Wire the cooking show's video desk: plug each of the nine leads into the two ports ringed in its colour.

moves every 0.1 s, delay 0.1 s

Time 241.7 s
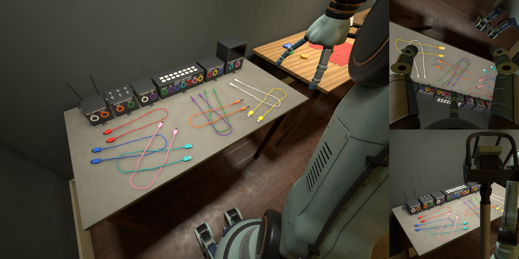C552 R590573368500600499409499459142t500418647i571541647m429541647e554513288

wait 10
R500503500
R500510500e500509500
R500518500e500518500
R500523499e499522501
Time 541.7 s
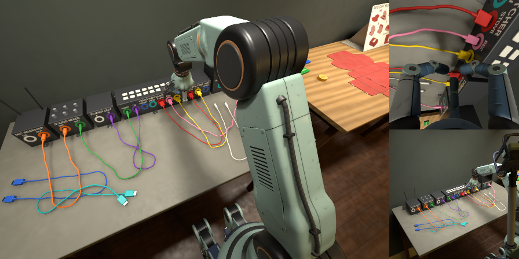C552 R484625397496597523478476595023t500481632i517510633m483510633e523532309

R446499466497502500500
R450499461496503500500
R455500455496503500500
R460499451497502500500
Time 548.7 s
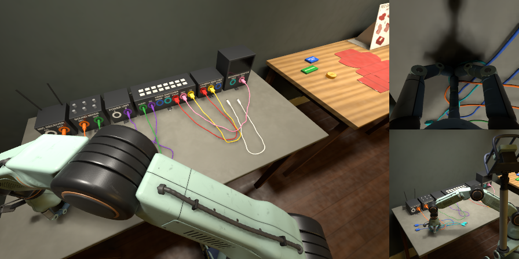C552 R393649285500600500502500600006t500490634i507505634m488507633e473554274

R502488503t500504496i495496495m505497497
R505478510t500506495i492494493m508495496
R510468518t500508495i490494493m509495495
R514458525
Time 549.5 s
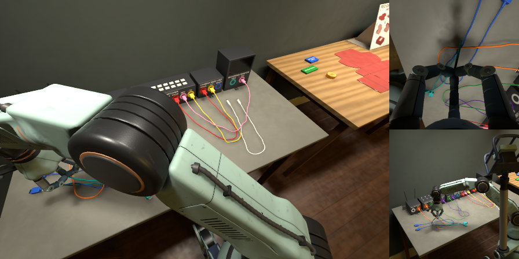C552 R401619299500600499502501600001t500492633i507505634m491505632e484541279

R517443515
R517443515
R517442515
R517443514501500500500
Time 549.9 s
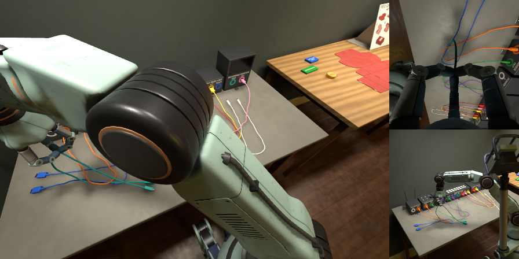C552 R409594306500600499502501600001t500492633i507505634m491505632e492533280

R517442514502500502500
R516445513503500505500
R515448512504500508500
R512454509505500510500
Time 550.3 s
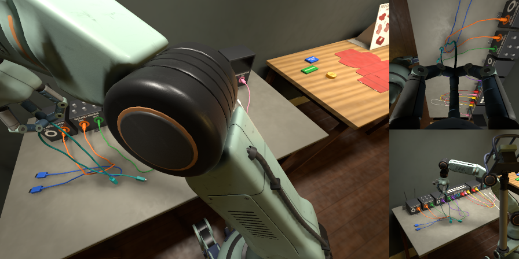C552 R416569312494600503502497600001t500492633i507505634m491505632e498529280

R508461506506500511500
R506465504506500512500
R505466503506500512500
R503461502506500511500
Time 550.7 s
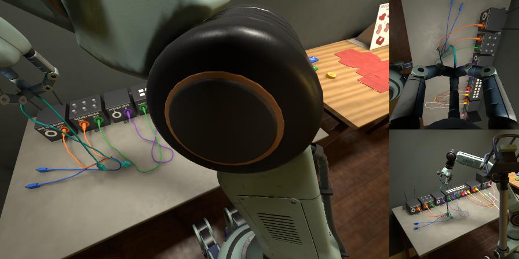C552 R419552315477597511503489599001t500492633i507505634m491505632e508521278

R501458501505500509500
R500466500504500506500
R500477500502500504500
R500489500501500502500
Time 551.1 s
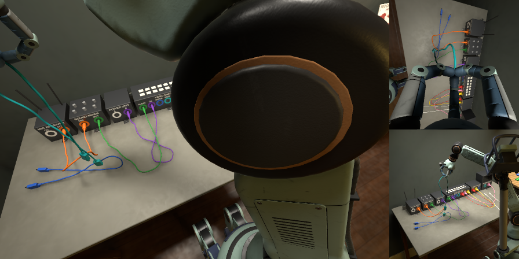C552 R419536316465592518504483598001t500492633i507505634m491505632e513518276

hold
hold
R500500500
hold
